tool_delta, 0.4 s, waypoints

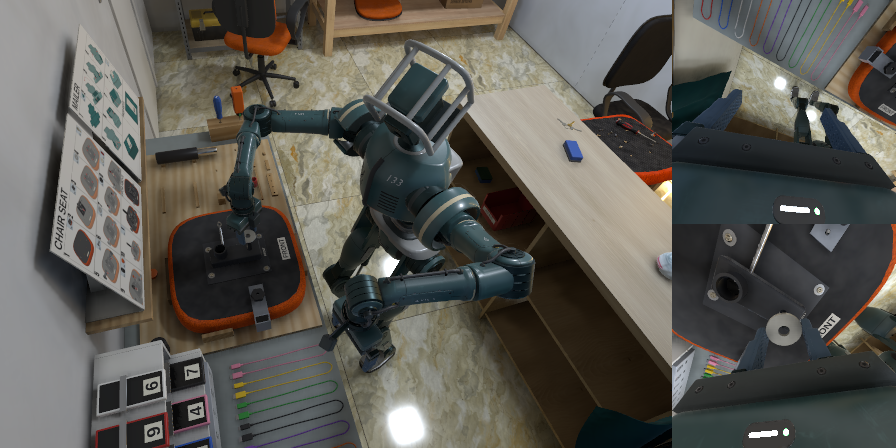R -197 1081 802, 0 100 0, 47 0 88, 47. L 98 892 381, 0 100 0, -52 0 85, 110. Base. Camera 1277, 6 78 62, 100 -7 0

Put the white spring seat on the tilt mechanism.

R499498505500500500490 L500500500 B500500500
